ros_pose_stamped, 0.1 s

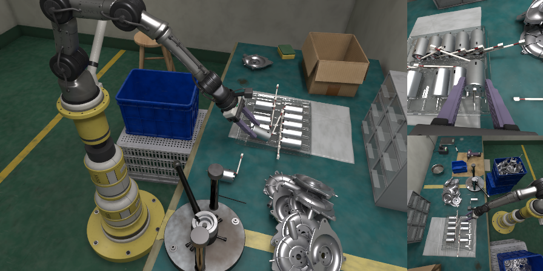R 596 69 59, 64 13 -76, -7 -97 -23, 39. Camera 613 -673 732, -18 69 -70, 97 26 0
pose: {position: {x: 0.5961, y: 0.0685, z: 0.0594}, orientation: {x: -0.935, y: 0.073, z: -0.333, w: 0.098}}
gripper: {position: 0.0390}

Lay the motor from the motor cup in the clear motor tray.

pose: {position: {x: 0.5961, y: 0.0685, z: 0.0534}, orientation: {x: -0.935, y: 0.074, z: -0.334, w: 0.098}}
gripper: {position: 0.0000}
